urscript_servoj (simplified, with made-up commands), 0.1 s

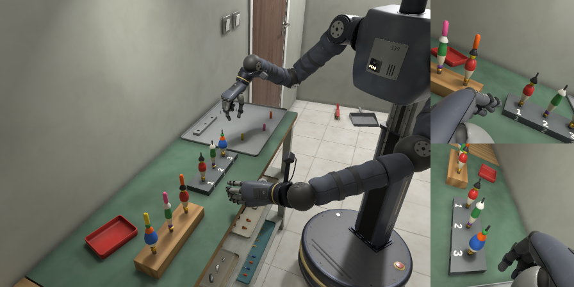R joints 11 39 0 114 41 -80 15, 519 -326 160, 4 10 -99, 100 5 4, 17, tips 15 24 124, 16 69 125, 7 43 74, -10 41 66, -21 39 59. L joints 55 15 -57 40 121 -50 -19, 665 14 111, -30 -79 -54, -92 38 -4, 96, tips 15 12 123, 21 -106 124, 4 -106 125, -12 -107 122, -28 -104 102. Torso joints 803. Base. Camera 1077 660 755, -36 -76 -54, -89 46 -5
right: servoj([0.1977, 0.6894, 0.0027, 1.9967, 0.7126, -1.3968, 0.2654])
right: rq_move(209)
right: set_thumb([0.015, 0.024, 0.124])
right: set_index([0.016, 0.069, 0.125])
right: set_middle([0.007, 0.043, 0.074])
right: set_ring([-0.010, 0.041, 0.066])
right: set_little([-0.021, 0.039, 0.059])
left: servoj([0.9627, 0.2682, -0.9877, 0.6986, 2.1058, -0.8648, -0.3243])
left: rq_move(0)
left: set_thumb([0.015, 0.012, 0.123])
left: set_index([0.021, -0.106, 0.124])
left: set_middle([0.004, -0.106, 0.125])
left: set_ring([-0.012, -0.107, 0.122])
left: set_little([-0.028, -0.104, 0.102])
set_torso([0.803])
set_base([0.000, 0.000, 0.0000])

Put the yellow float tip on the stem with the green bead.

right: servoj([0.1034, 0.7224, 0.0420, 2.0036, 0.7598, -1.3328, 0.1803])
right: rq_move(216)
right: set_thumb([0.015, 0.025, 0.124])
right: set_index([0.016, 0.066, 0.125])
right: set_little([-0.021, 0.039, 0.060])
left: servoj([0.9625, 0.2687, -0.9883, 0.7002, 2.1052, -0.8636, -0.3232])
set_base([0.000, 0.000, 0.0002])
